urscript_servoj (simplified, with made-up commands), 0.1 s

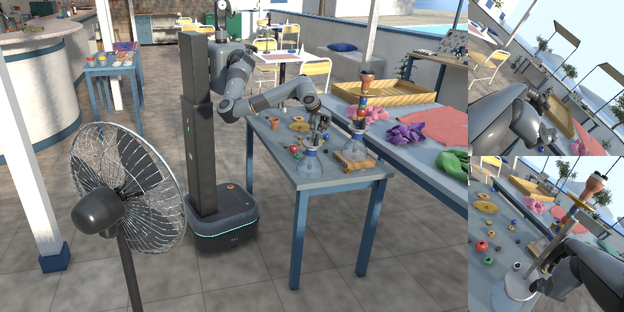R joints -43 37 67 114 89 -87 -31, 206 -620 935, 2 10 -99, 100 3 2, 20, tips 18 32 122, 25 66 124, 6 69 123, -13 40 65. L joints -10 30 43 132 87 -65 56, 477 375 1111, 42 -89 -18, -90 -43 -1, 36, tips 17 -20 124, 26 -73 125, 6 -73 124, -13 -40 67. Torso joints 620. Base. Camera -740 -1642 1492, 41 79 -45, 88 -47 -1
right: servoj([-0.7428, 0.6514, 1.1665, 1.9947, 1.5613, -1.5210, -0.5472])
right: rq_move(203)
right: set_thumb([0.018, 0.032, 0.122])
right: set_index([0.025, 0.066, 0.124])
right: set_middle([0.006, 0.069, 0.123])
right: set_ring([-0.013, 0.040, 0.065])
left: servoj([-0.1730, 0.5250, 0.7483, 2.3046, 1.5239, -1.1313, 0.9709])
left: rq_move(159)
left: set_thumb([0.017, -0.020, 0.124])
left: set_index([0.026, -0.073, 0.125])
left: set_middle([0.006, -0.073, 0.124])
left: set_ring([-0.013, -0.040, 0.067])
set_torso([0.620])
set_base([0.000, 0.000, 0.0000])

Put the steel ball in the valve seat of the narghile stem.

right: servoj([-0.7159, 0.8278, 1.1009, 1.9202, 1.5594, -1.5893, -0.4633])
right: rq_move(168)
right: set_thumb([0.017, 0.023, 0.123])
right: set_index([0.025, 0.071, 0.125])
right: set_middle([0.006, 0.071, 0.125])
right: set_ring([-0.013, 0.040, 0.067])
left: servoj([-0.1722, 0.5256, 0.7460, 2.3036, 1.5220, -1.1306, 0.9714])
left: set_index([0.026, -0.072, 0.125])
set_base([0.000, 0.000, 0.0004])
